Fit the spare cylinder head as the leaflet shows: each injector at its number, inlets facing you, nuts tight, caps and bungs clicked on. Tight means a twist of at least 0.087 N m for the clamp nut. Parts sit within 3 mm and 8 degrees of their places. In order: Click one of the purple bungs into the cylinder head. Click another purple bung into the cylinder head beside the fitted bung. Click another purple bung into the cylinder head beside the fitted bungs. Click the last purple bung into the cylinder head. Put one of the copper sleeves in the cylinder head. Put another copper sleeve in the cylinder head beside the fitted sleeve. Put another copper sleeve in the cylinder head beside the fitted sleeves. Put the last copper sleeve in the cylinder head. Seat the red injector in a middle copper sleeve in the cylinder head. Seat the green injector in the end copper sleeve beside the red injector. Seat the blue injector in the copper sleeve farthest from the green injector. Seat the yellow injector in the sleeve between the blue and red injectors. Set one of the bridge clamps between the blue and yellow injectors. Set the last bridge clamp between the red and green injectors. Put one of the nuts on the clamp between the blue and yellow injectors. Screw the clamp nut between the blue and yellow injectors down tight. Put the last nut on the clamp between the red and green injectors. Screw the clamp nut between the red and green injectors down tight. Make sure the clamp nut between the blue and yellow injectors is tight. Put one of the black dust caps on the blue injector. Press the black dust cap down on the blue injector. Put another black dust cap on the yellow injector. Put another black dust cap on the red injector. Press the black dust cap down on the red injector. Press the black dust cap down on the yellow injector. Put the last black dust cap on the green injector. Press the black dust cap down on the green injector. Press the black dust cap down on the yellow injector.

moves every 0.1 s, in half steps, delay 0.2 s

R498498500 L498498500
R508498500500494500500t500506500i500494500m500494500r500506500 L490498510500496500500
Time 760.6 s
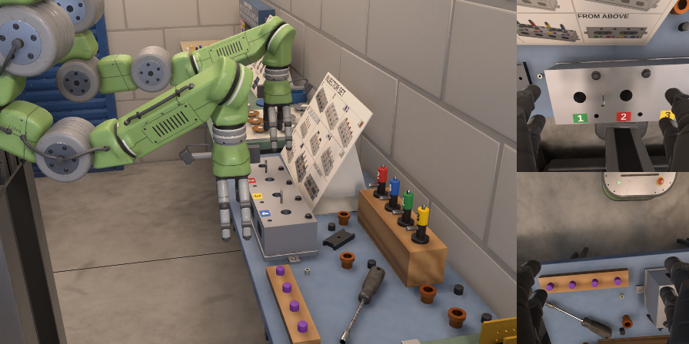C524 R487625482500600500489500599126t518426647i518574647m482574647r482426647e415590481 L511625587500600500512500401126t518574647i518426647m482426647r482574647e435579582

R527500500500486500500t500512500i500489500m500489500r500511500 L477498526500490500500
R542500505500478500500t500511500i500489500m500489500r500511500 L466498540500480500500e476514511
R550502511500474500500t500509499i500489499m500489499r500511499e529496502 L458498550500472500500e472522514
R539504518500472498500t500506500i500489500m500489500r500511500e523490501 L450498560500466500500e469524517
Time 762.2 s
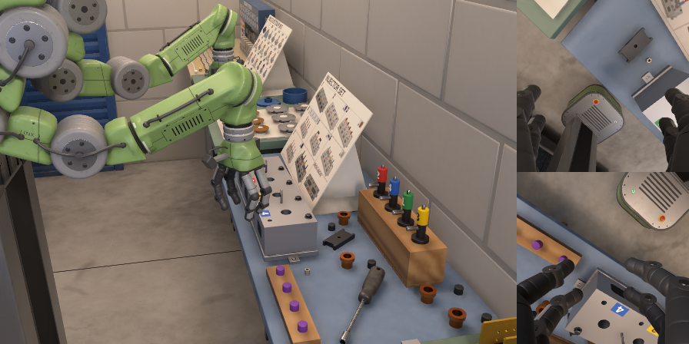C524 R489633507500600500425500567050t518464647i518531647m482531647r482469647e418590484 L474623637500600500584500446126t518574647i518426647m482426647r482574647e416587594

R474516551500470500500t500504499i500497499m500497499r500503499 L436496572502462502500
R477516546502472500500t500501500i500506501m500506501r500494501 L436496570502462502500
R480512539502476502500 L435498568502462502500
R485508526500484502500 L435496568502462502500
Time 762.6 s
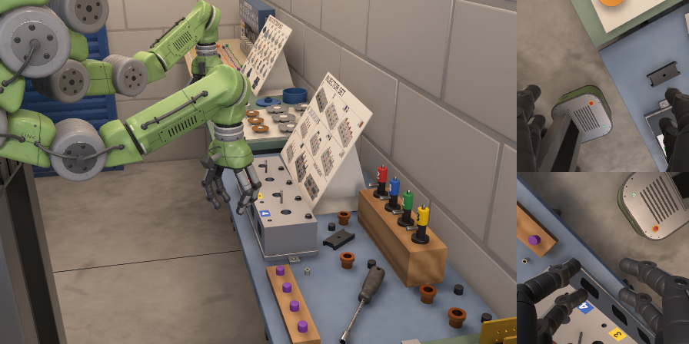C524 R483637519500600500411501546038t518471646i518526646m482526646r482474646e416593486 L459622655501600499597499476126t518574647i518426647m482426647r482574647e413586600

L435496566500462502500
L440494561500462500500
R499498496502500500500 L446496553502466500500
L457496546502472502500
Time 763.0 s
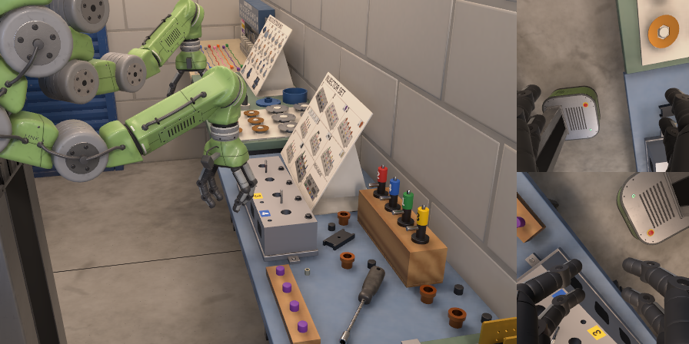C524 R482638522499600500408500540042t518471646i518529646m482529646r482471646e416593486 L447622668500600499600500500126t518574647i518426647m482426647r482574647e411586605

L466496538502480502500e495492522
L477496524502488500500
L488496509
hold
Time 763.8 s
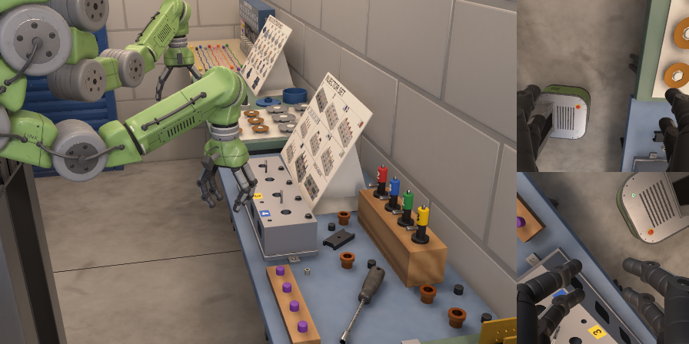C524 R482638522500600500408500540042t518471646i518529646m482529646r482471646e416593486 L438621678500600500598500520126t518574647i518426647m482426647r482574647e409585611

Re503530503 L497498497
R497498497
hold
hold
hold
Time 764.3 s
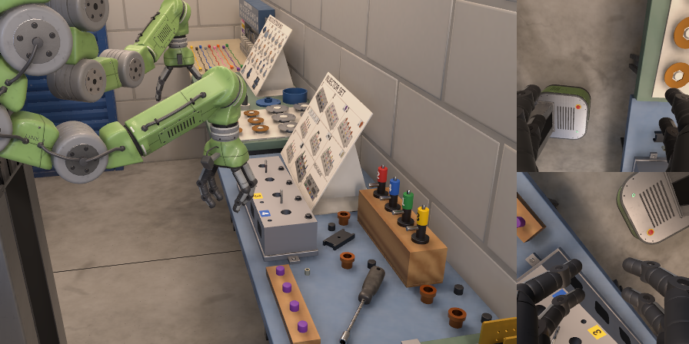C524 R482638522500600500408500540042t518471646i518529646m482529646r482471646e416594486 L438621678500600500598500520126t518574647i518426647m482426647r482574647e409585611

B502496501
B509487503
L501496494 B517474506
B524463509
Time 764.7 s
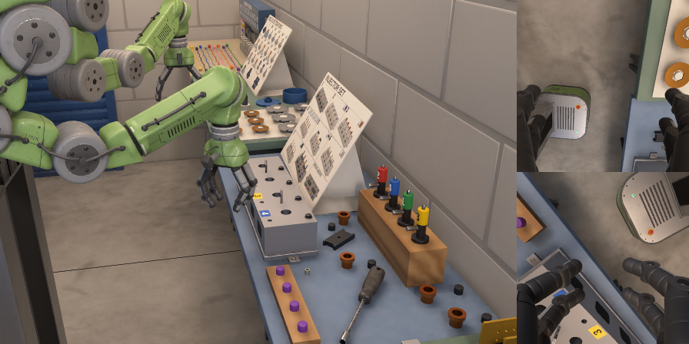C524 R482638522500600500408500540042t518471646i518529646m482529646r482471646e416594486 L438622678500600500598500520126t518574647i518426647m482426647r482574647e410585611

Re502518502 B529455511
B533451512
Re503516503 B532452512
B528457511
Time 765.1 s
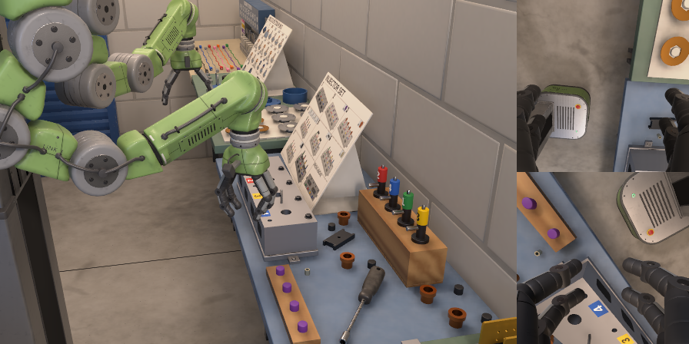C524 R495638509500600500407500537042t518471646i518529646m482529646r482471646e428594473 L447621663501600500597499523126t518574647i518426647m482426647r482574647e418584598

B523465509
B516477506
B507490503
hold
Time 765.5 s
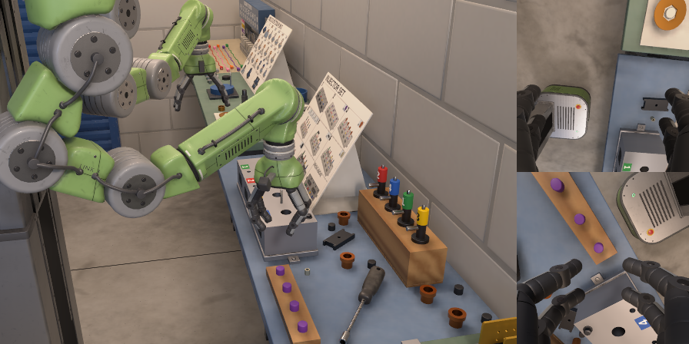C524 R510638496499600501406499534042t518471646i518529646m482529646r482471646e445596458 L457621649500600500597500526126t518574647i518426647m482426647r482574647e431585583

hold
hold
hold
hold
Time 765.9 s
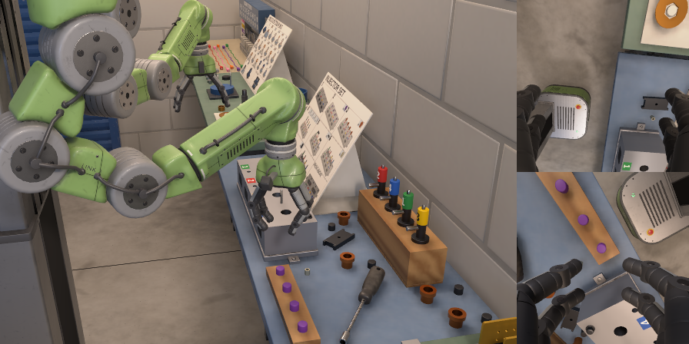C524 R509638497500600500406500534042t518471646i518529646m482529646r482471646e447596456 L456621649501600500597500526126t518574647i518426647m482426647r482574647e432585580

L503496493
hold
hold
hold
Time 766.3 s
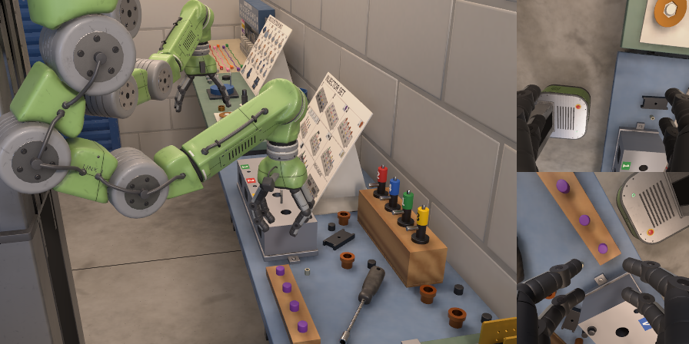C524 R510638496499600500406499534042t518471646i518529646m482529646r482471646e447596456 L457621649500600500597500526126t518574647i518426647m482426647r482574647e432585580

hold
R498514500500486500500
R497528503500472500500
R495536503500464498500
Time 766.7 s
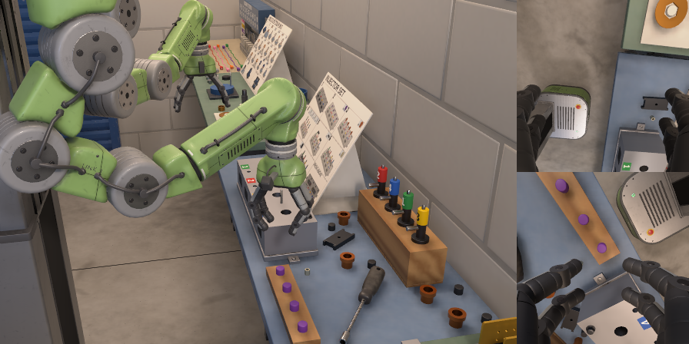C524 R510638496500600500406500533042t518471646i518529646m482529646r482471646e447596456 L457621649500600500597500526126t518574647i518426647m482426647r482574647e432585581

R493536504502462498500
R491536506502462500500
R491536506500464500500
R493534504500466500500
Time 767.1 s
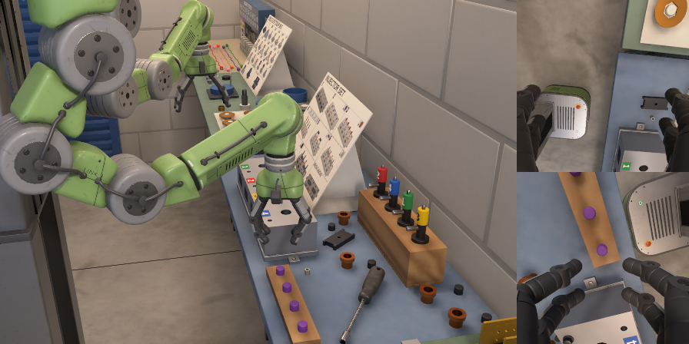C524 R509646498500600500400500507042t518471646i518529646m482529646r482471646e446598456 L457621649500600500597500526126t518574647i518426647m482426647r482574647e432585581

R495530503500470500500
R497516503502480500500
R498506498
hold
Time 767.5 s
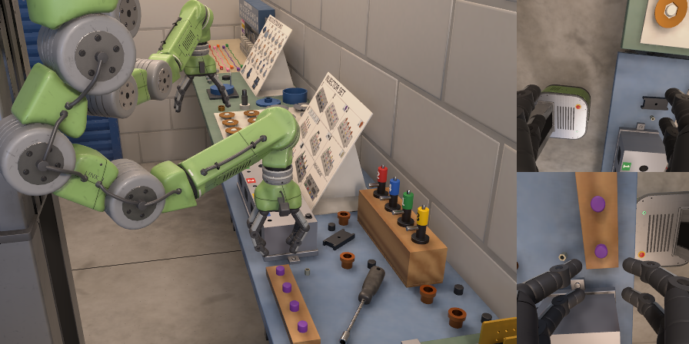C524 R508653499500600500402500482042t518471646i518529646m482529646r482471646e445601456 L457621649500600500597500526126t518574647i518426647m482426647r482574647e432585581

hold
hold
R500498498
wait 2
R499498496
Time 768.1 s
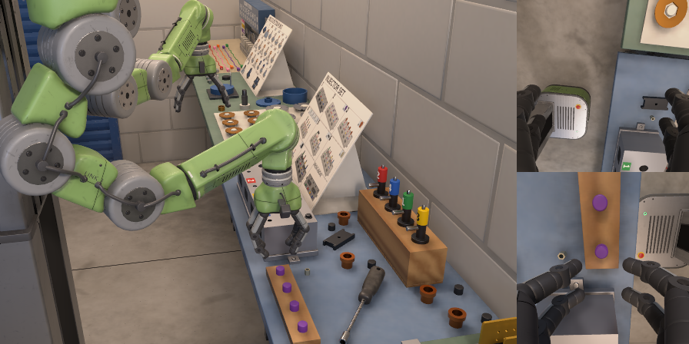C524 R508653499500600500402500482042t518471646i518529646m482529646r482471646e445601456 L457621649500600500597500526126t518574647i518426647m482426647r482574647e432585581

hold
hold
hold
R501524496t500505500i500495500m500495500r500505500
R501546494t500510500i500489500m500489500r500511500
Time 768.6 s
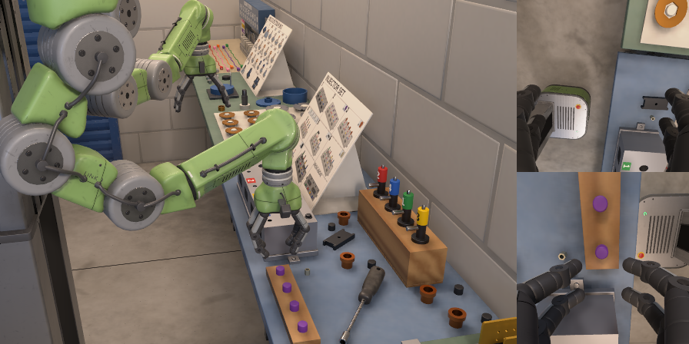C524 R508653499500600500402500482042t518471646i518529646m482529646r482471646e445601455 L457621649500600500597500526126t518574647i518426647m482426647r482574647e432585581

R499550494t500511500i500488500m500488500r500512500
R499538496t500511500i500488500m500488500r500512500
R499522496t500506500i500495500m500495500r500505500
Rt500504499i500494498m500494498r500506498
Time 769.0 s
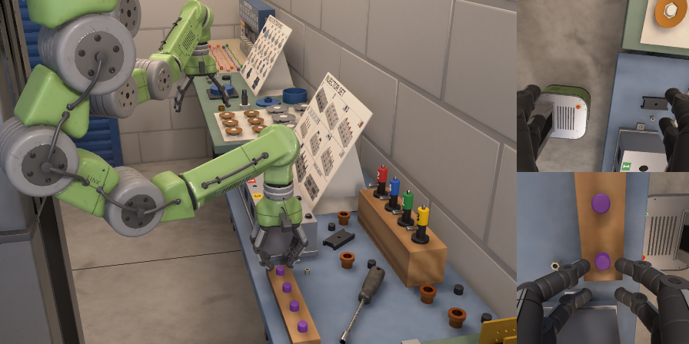C524 R508662498499600500402499482022t518481646i518519647m482519647r482481647e445604455 L457621649500600500597500526126t518574647i518426647m482426647r482574647e432585581

Rt500506498i500489496m500490496r500510496
Rt500507497i500488496m500490496r500510496
R498500498m500492497r500508497
Rt500508498
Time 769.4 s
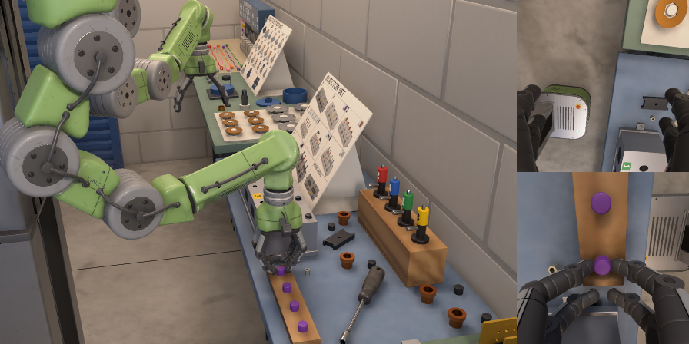C524 R509663498500600500402500482013t518485646i518514646m482508644r482492644e445605455 L457621649500600500597500526126t518574647i518426647m482426647r482574647e432585581

R498500498500500500500t500508497
hold
Rt500507497i500489496
R498496498
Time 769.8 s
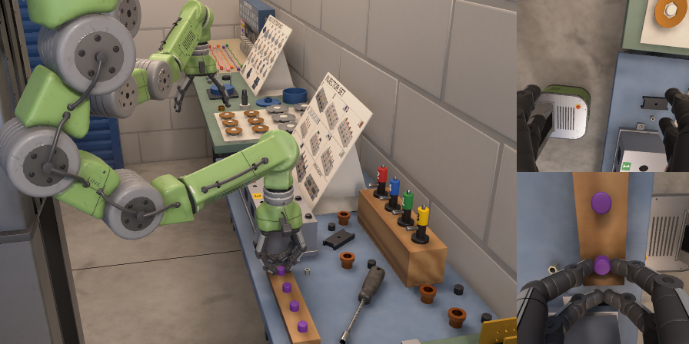C524 R509663498500600500402500482013t518485646i518514646m482507643r482493643e445605455 L457621649500600500597500526126t518574647i518426647m482426647r482574647e432585581

R500482498
R500466498
R497452503500496500500
R494444510500492500500
R494442518500484500500
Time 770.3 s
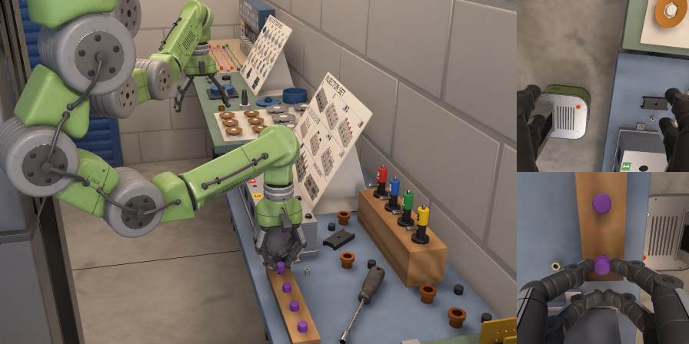C524 R509660498500600500402500482013t518485646i518514646m482507643r482493643e445604455 L457621649500600500597500526126t518574647i518426647m482426647r482574647e432585581

R492442526500476500500
R489444535500470500500
R486448538500468500500
R485458544500468500500
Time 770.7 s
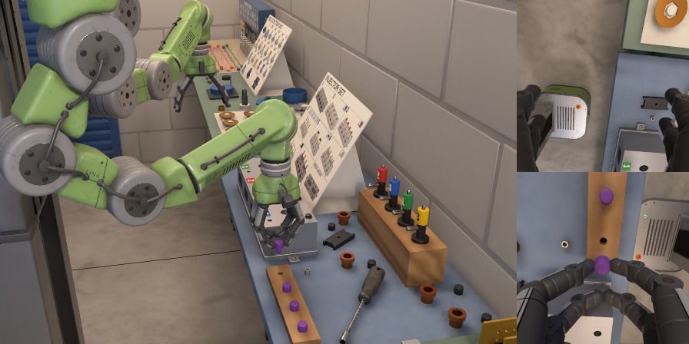C524 R507646503500600500405500468013t518485646i518514646m482507643r482493643e447597458 L457621649500600500597500526126t518574647i518426647m482426647r482574647e432585581

R485472551500470500500
R482486557500472502500
R481494562500472502500
R482498555502478500500
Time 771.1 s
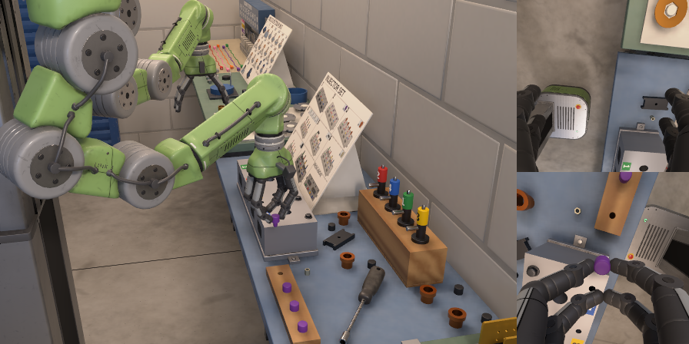C524 R504639514500600500415500447013t518485646i518514646m482507643r482493643e450593463 L457621649500600500597500526126t518574647i518426647m482426647r482574647e432585580

R486500540502484500500
R492500518
hold
hold
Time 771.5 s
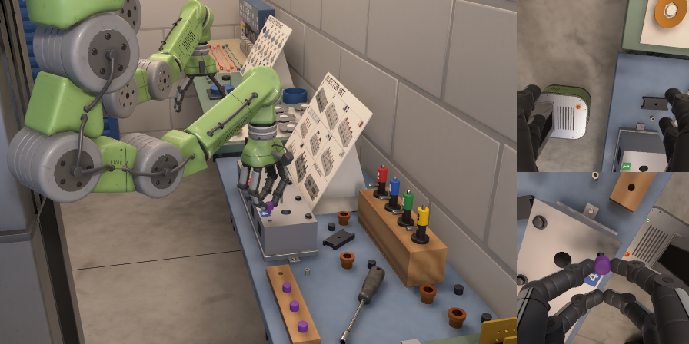C524 R501639524500600499423500436013t518485646i518514646m482507643r482493643e452593467 L457621649500600500597500526126t518574647i518426647m482426647r482574647e432585580

hold
R501506496t500510497i500486495m500494498r500506498
R501514496t500517493i500477489m500485493r500515493
R501516494t500521489i500470484m500479488r500521488
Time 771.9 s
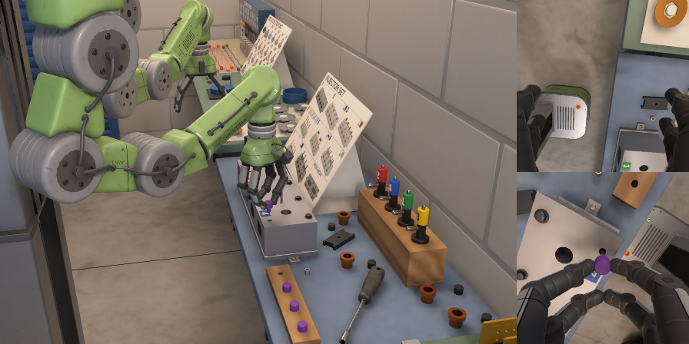C524 R501639525500600500424500435013t518485646i518514646m482507643r482493643e452593467 L457621649500600500597500526126t518574647i518426647m482426647r482574647e432585580

R501516494t500521489m500479488r500521488
R499516496t500522489i500468483m500478487r500522487
R500516498
R498514498
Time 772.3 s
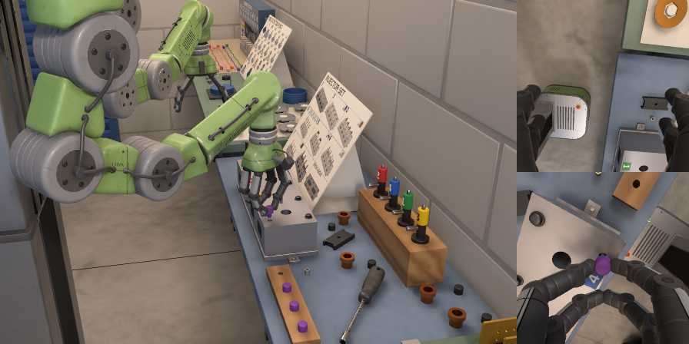C524 R502643524500600500424500435011t518487646i518514646m482505643r482495643e452595467 L457621649500600500597500526126t518574647i518426647m482426647r482574647e432585580

R497516497
R497520495
R497524495
R497524495
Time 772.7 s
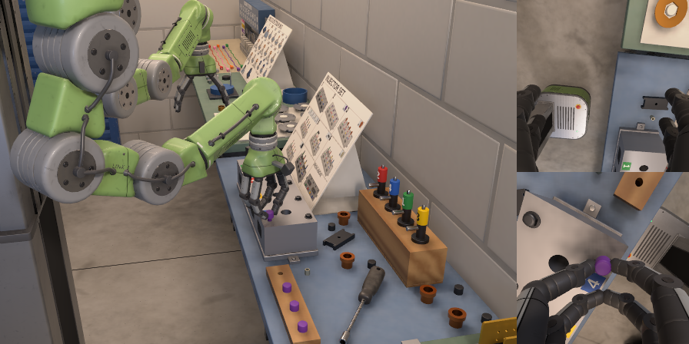C524 R502645524500600500424500435011t518487646i518514646m482505643r482495643e452596467 L457621649500600500597500526126t518574647i518426647m482426647r482574647e432585580

R495524495
R497520495
hold
hold
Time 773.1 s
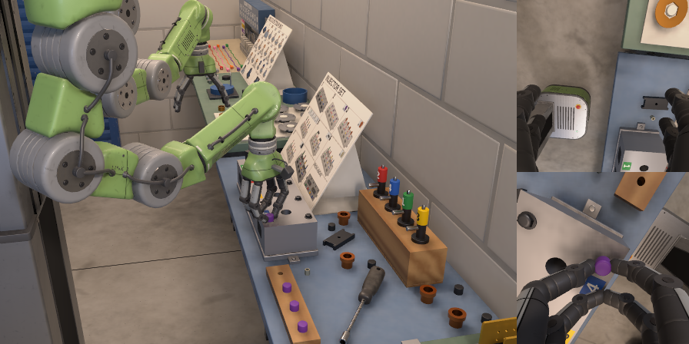C524 R502647524501600500424501435011t518487646i518514645m482505643r482495643e452597466 L457621649500600500597500526126t518574647i518426647m482426647r482574647e432585580

R497512497t500511495i500483493m500488494r500512494
R497506497t500499500i500499500m500499500r500501500
R500502498i500501500m500501500r500499500
R500498498t500499500i500501500m500501500r500499500
R497494497t500498500i500501500m500502499r500498499
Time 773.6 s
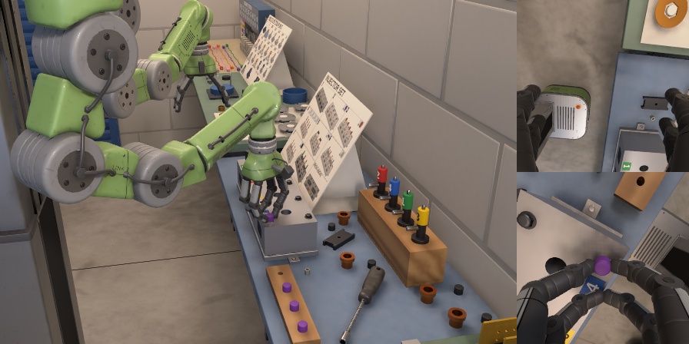C524 R502647524500600500424500435014t518485646i518515646m482507644r482493644e452597467 L457621649500600500597500526126t518574647i518426647m482426647r482574647e432585581

R497486497t500497500i500502500m500502500r500498500
R500476490500504500500t500491500i500509500m500512501r500488501
R502470483500508500500t500487501i500513501m500518503r500482503
R506474472500512500500t500490501i500510501m500517503r500483503
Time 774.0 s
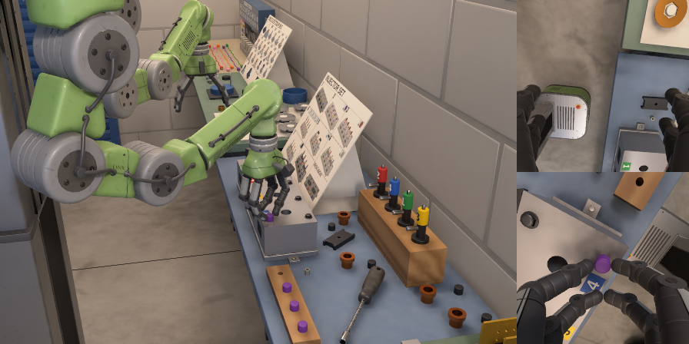C524 R502645524500600500424500436018t518483646i518517646m482508643r482491643e452596466 L457621649500600500597500526126t518574647i518426647m482426647r482574647e432585581

R508484461500516500500m500512502r500488502
R509492457500524500500i500502500
R509496457500530500500
R511500450500532500500m500502500r500498500
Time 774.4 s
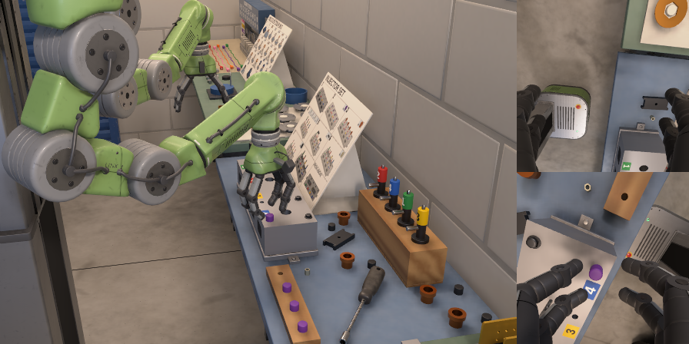C524 R503640518500600500417500444040t518472647i518528647m482526646r482474646e451594464 L457621649500600500597500526126t518574647i518426647m482426647r482574647e432585580

R514502442500532500500
R515506437498532500500
R515510437498534500500
R516520433498534500500
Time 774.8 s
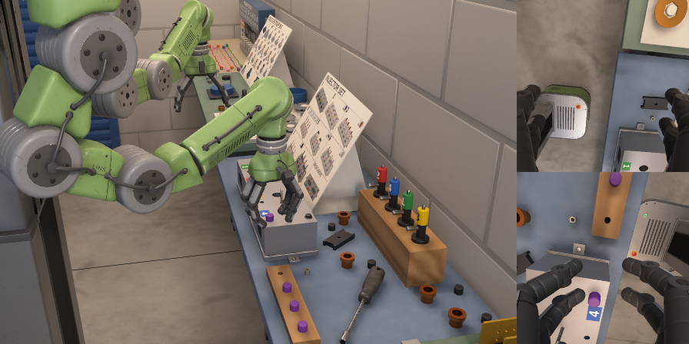C524 R507641505500600501405500468041t518471647i518529647m482529646r482471646e448596458 L457621649500600500597500526126t518574647i518426647m482426647r482574647e432585581

R517530431500534500500
R516540433500534500500
R515544439500532498500
R510540451498526498500
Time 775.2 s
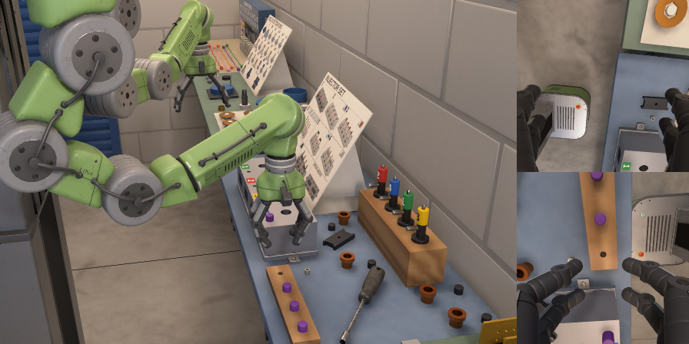C524 R510646493500600501401500490041t518471647i518529647m482529646r482471646e445598455 L457621649500600500597500526126t518574647i518426647m482426647r482574647e432585581

R507530466498520500500
R502514481
hold
R498500498500500498500
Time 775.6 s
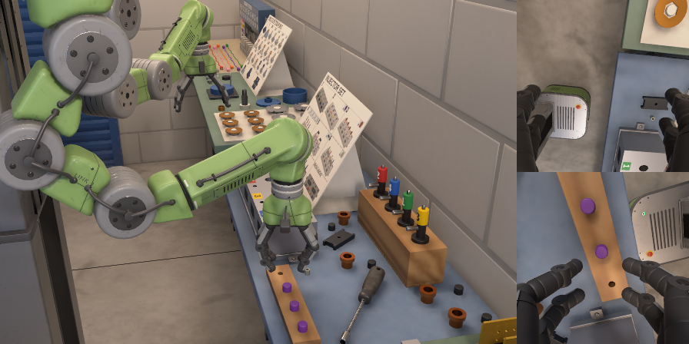C524 R512653484499600500400499508041t518471647i518529647m482529646r482471646e443603453 L457621649500600500597500526126t518574647i518426647m482426647r482574647e432585581

hold
hold
R500522498t500504500i500497500m500498500r500502500
R502546498t500509500i500491500m500492500r500508500
